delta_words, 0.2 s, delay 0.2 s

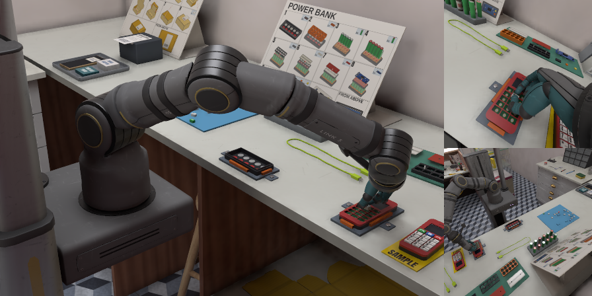R 287 614 1002, -35 91 22, 74 13 66, 0, tips 15 29 91, 16 46 92, 5 37 58. Base. Camera 640, 0 44 90, 100 0 0

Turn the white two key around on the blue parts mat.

R down 4 tipaway 0 open 1t500503499i500497499m500500501 B500500500
